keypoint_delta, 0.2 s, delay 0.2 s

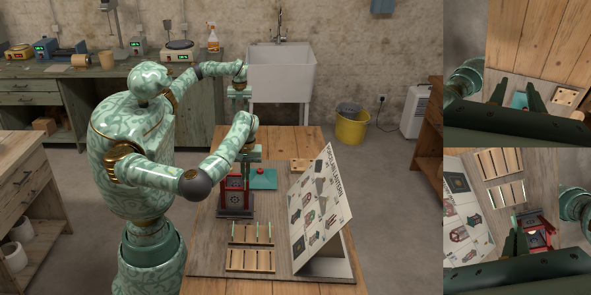R 52 778 1047, 0 100 0, -100 0 9, 3. L 54 775 1557, 0 100 1, 100 1 -9, 39. Base. Camera 1839, -2 53 85, 100 4 0

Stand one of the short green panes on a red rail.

R508497586496499502505499501 L500500500500500500500500500 B500500500
